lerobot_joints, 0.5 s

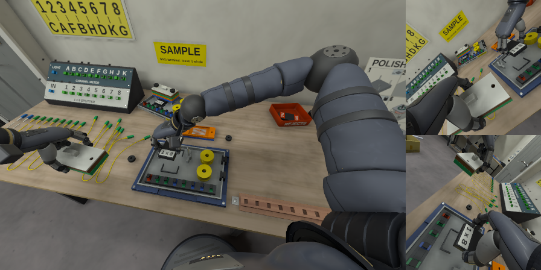R joints 105 29 -111 114 77 -39 33, 461 22 906, 0 0 -100, 49 87 0, 55, tips 15 10 124, 24 80 125, 7 81 125, -10 43 56, -22 42 51. L joints 126 81 -119 127 88 -56 17, 450 281 974, 0 0 -100, -87 50 0, 65, tips 15 -6 125, 24 -86 126, 6 -86 126, -10 -43 56, -22 -42 51. Torso joints 622. Base. Head -15 48. Camera 126 -19 1332, 65 -17 -74, -26 -97 0
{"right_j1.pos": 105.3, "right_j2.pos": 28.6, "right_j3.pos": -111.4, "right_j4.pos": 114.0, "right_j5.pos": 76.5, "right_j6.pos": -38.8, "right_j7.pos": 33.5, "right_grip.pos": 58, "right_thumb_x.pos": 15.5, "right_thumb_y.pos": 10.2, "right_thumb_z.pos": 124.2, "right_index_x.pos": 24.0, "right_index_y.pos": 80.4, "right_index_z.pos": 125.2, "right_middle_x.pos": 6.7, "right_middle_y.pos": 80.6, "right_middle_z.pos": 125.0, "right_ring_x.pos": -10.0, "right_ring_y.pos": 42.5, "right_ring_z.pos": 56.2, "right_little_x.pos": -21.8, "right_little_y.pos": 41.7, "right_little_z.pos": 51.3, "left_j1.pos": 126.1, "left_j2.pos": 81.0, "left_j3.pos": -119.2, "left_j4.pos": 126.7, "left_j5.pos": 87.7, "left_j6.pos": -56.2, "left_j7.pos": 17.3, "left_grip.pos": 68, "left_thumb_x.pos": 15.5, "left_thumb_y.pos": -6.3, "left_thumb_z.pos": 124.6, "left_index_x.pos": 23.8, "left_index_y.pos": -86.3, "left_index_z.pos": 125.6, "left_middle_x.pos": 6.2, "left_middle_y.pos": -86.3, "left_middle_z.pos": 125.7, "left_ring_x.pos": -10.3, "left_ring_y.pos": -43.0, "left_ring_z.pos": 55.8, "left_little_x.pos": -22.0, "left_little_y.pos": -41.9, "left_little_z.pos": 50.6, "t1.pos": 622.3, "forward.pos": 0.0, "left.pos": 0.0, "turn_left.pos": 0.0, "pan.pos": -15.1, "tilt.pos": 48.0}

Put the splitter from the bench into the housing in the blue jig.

{"right_j1.pos": 98.1, "right_j2.pos": 26.5, "right_j3.pos": -113.7, "right_j4.pos": 111.3, "right_j5.pos": 69.6, "right_j6.pos": -34.8, "right_j7.pos": 31.9, "right_grip.pos": 42, "right_thumb_x.pos": 16.1, "right_thumb_y.pos": 27.3, "right_thumb_z.pos": 122.3, "right_index_x.pos": 23.5, "right_index_y.pos": 70.8, "right_index_z.pos": 124.1, "right_middle_x.pos": 6.4, "right_middle_y.pos": 70.9, "right_middle_z.pos": 123.0, "right_ring_x.pos": -10.5, "right_ring_y.pos": 42.1, "right_ring_z.pos": 56.7, "right_little_x.pos": -21.2, "right_little_y.pos": 40.8, "right_little_z.pos": 52.0, "left_j1.pos": 126.2, "left_j2.pos": 81.0, "left_j3.pos": -119.1, "left_j4.pos": 126.7, "left_j5.pos": 87.9, "left_j6.pos": -56.3, "left_j7.pos": 17.3, "left_grip.pos": 52, "left_thumb_x.pos": 15.8, "left_thumb_y.pos": -24.3, "left_thumb_z.pos": 123.6, "left_index_x.pos": 23.5, "left_index_y.pos": -77.9, "left_index_z.pos": 125.5, "left_middle_x.pos": 6.4, "left_middle_y.pos": -76.8, "left_middle_z.pos": 124.3, "left_ring_x.pos": -10.7, "left_ring_y.pos": -42.5, "left_ring_z.pos": 55.6, "left_little_x.pos": -21.6, "left_little_y.pos": -41.9, "left_little_z.pos": 50.5, "t1.pos": 621.3, "forward.pos": 0.1, "left.pos": 0.0, "turn_left.pos": 0.0, "pan.pos": -15.0, "tilt.pos": 48.0}
